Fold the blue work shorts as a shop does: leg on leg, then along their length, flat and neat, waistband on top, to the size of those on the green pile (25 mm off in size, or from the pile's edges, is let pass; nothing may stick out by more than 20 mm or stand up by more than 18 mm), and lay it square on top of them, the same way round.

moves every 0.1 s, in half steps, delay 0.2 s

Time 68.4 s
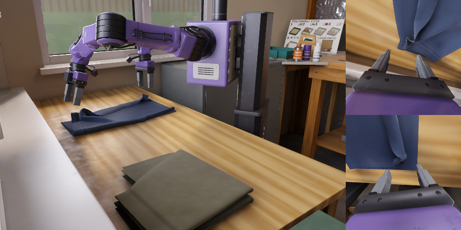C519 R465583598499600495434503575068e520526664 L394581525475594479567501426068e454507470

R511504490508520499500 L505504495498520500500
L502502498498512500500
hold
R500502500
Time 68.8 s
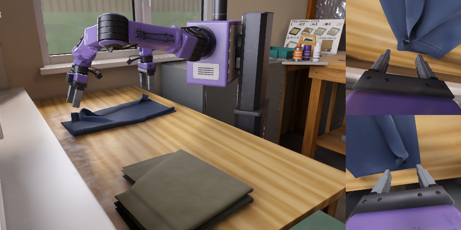C519 R467583596500600500445500584068e518526663 L395582524471594482556501417068e456508467

R500502500500500500500
L502500500
R500502500500500500497 L500502500500500500492
R498512500500500500497 L495514497
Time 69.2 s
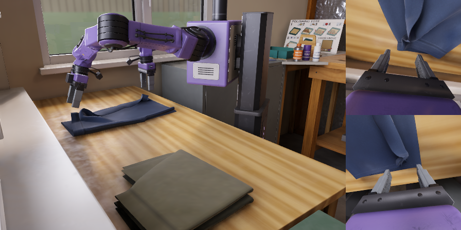C519 R467584596500600500445500584068e518526662 L395582524471594481555500417068e456508467

R496524501 L487526494500500500487
R496532501 L487536494
R498536500 L487538496
R500538500 L493540497500502500500
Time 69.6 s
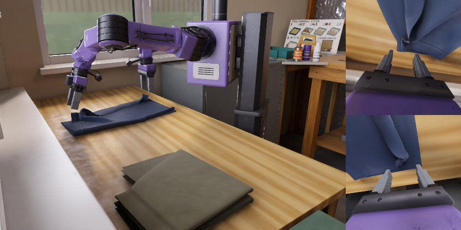C519 R466586596500600500445500584065e518527662 L394585523471594481555500417054e455508468

R500540500 L498540498
R500540500 L500542500
R500538500 L500540500500500500497
R500526500 L500528500
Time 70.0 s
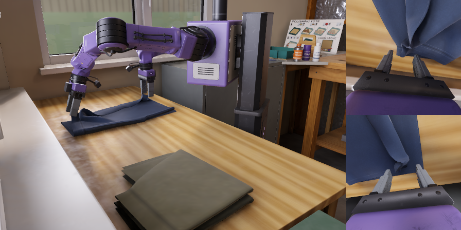C519 R466593596500600500445500584065e518531662 L393592523471594481555500416054e454511469

R500514500
L500502500
R502500500500500500486 L500500500500500500490
L500500500
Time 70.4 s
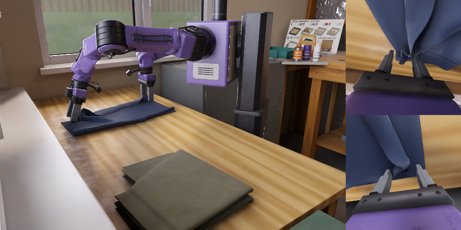C519 R466597596500600500445500584065e518533661 L393597523472594481555500416051e453513470

hold
hold
R500498500500500500487 L500498500500500500490
hold
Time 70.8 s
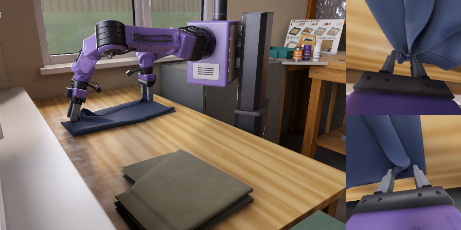C519 R466598596500600500445500584051e518533661 L393597523472594481555500416041e453513470

R500500500500500500487 L500500500500500500490
hold
L500500500500500500497
hold
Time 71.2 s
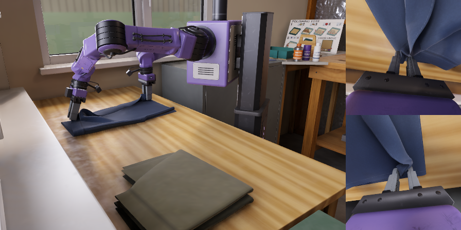C519 R466597596500600500445500584025e518533661 L393597523472594481555500416021e453513470

R500500500500500500490 L500498500500500500492
R500500500500500500490
R500500500500500500497
hold
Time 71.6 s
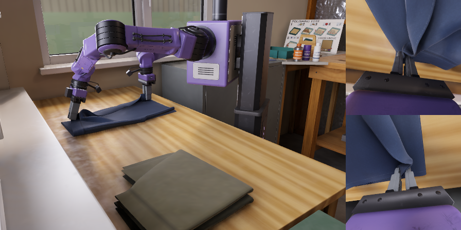C519 R466597596500600500445500584015e518533661 L393597523472594481555500416010e453513470

R500500500500500500494 L502500500500500500495
R500498502500500500494 L502500500500500500495
hold
hold
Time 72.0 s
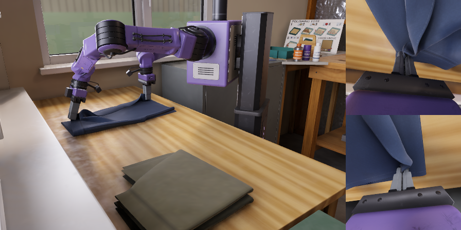C519 R466598596500600500445500584006e518533661 L393597523472594481555500416007e453513470

R500500500
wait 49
R500498502495500497500 L498498500496500499500
R501496506489500494500 L496494499491500495500
R502492510482500489500 L493492497486500490500
R502490514478500485500 L491490495482500487500
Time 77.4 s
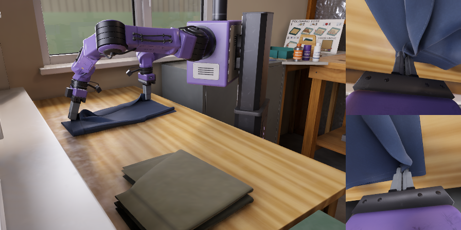C519 R466597596501600499445502584006e519534662 L393597523472594480555498416007e453512472

R502490514473500482500 L491490495478500485500
R502492514473500482500 L491490493478500487500e481494549
R502494512473500482500e518522509 L493492493478500487500e483498549
R500494512473500482500 L493496493478500487500e483500551
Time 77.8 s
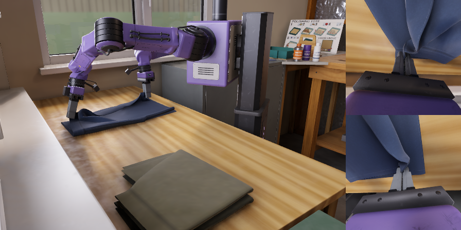C519 R466596598509599487446516583006e521535664 L391595522478593471554487417007e450511477

R502496512473500482500 L493496493478500485500e484500555
R500498512473500482500 L493498493478500485500
R500498512473500484500 L493498493478500485500
R500500512473500482500 L491500493478500487500
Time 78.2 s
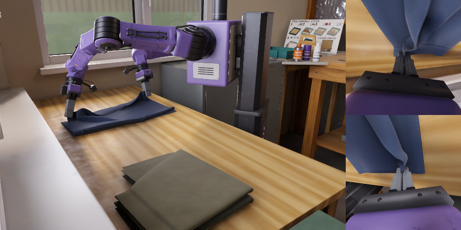C519 R466595601521593469449537578006e524539666 L390594521487589457552469420007e447510488

R502500512473500482500 L491500493478500487500
R500500512473500482500 L493500493478500485500
R500500510473500482500 L493500495478500485500
R500500510473500482500 L493500495478500485500
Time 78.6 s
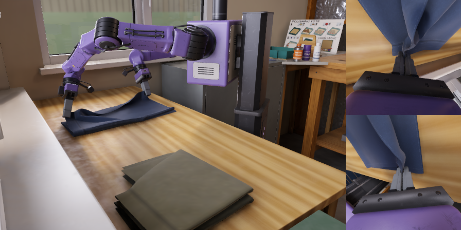C519 R466595603530583454454555570006e525541665 L388594519495583445549454426007e445512499

R500502510473500484500 L493502495478500485500
R500504510475500484500 L495504495478500485500
R501506508477500483500 L497506494478500487500
R501506506480500485500 L497506496480500489500
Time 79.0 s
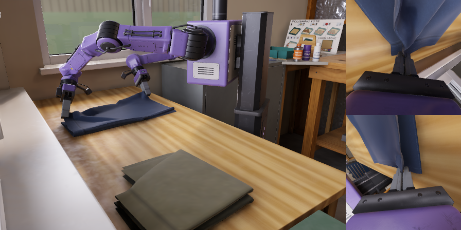C519 R466595605538573442460569561006e524543664 L387595519501576435545442432007e445515507

R501506504482500489500 L497504496484500490500
R499506504487500492500 L498502500489500494500
hold
L500502500
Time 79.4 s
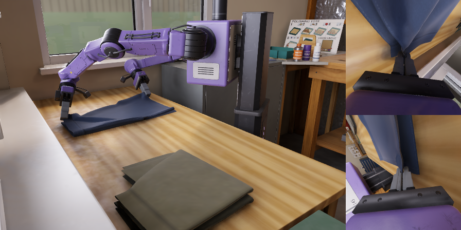C519 R466596606544560433467580550006e522545661 L387596518508567426539430441007e446523518

hold
hold
hold
hold
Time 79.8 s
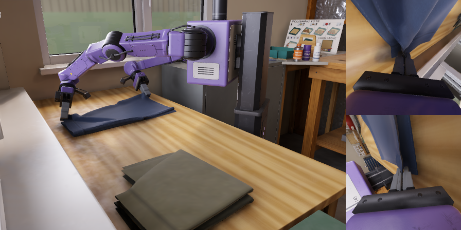C519 R466596606545558432468582548006e522546660 L387596518508566425539429442007e446523519

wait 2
L498498498500500498500
R502500502 L495498497
L493500495
R502500502 L493502495
L493500495500502500500
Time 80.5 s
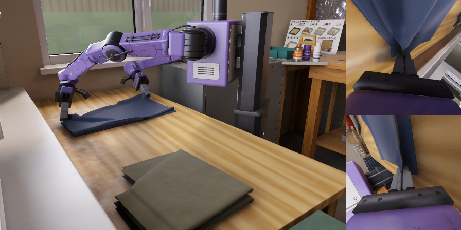C519 R466596606545558432468582548006e522546660 L386596518509566425538428442007e447524520

R502500502 L493500495
L493500495
R502500502 L493500495
hold
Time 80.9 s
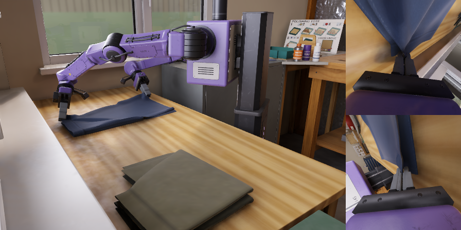C519 R466596607545558432468582548006e522546661 L385596517508565425538428442007e447525520

hold
hold
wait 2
R502498500500500498507 L502498500498500498506
R504496497498500498513 L504496497498500498512
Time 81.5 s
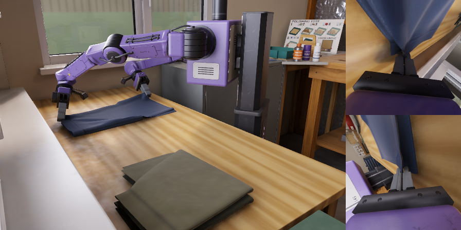C519 R467596607545558432468582548006e522546661 L384596516508565425538428442007e447526520

R503494495 L506496497
R503494495 L505494495
L504496497
R502496500502500500500 L500498500502500502500
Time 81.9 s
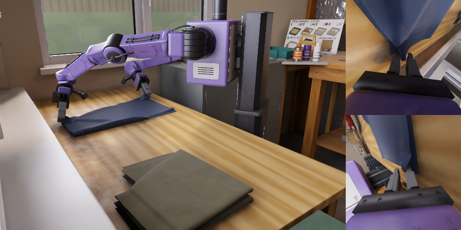C519 R467596606545557431469582548019e522546661 L385595516509565424537427442019e447525520

R495498509505500503500 L494500511507500505500
R487500520511500506500 L487500520513498508500
R482502529516500510500 L482500529518498511500
R478500532518500511500 L480500529522500515500
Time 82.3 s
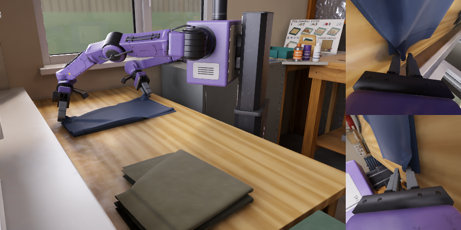C519 R467595606545557432469582548019e522545661 L385595516508566425538428441019e446524519

R480500531518500511500 L480502531525500516500
R478500530518500513500 L480500531525500516500
R480498529518500513500 L480498531524500514500
R482494527520500513500 L480494529522500515500
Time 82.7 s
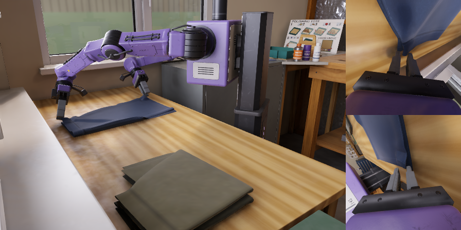C519 R464595612541567438464575556019e522542662 L381595521503575434544440433019e446522517

R486484524520500513500 L482484525523500517500
R489474518522500515500 L485476522523500517500
R492456513525500516500 L488458516525500516500
R495446507527500518503 L495446509524500514503
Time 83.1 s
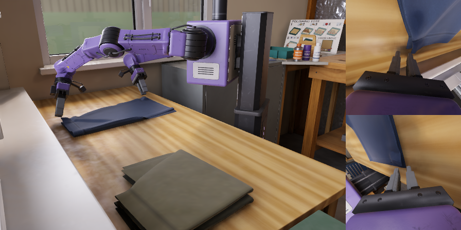C519 R460594617535578447458563565019e522537665 L378594527494584446549456425019e445517510

R495448497524506513500 L509444505522494513500
R494456487519512507504 L525452502518486509504
R490458475519522503500 L540452500517476507500
R487454470522528501504e491486493 L552446498519470507504
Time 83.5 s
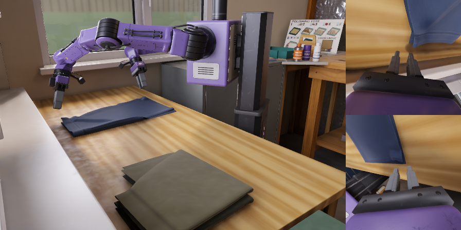C519 R459585618526588460454548575027e524531667 L377585529487590459554472421026e446509499

R487450466524532500500e484480488 L561440499524466509500
R486450464527532502504e479478483 L566442498526466508504
R482456464527532502500e477472479 L566450498526466508500
R480464465527534502504 L566458498524464509504
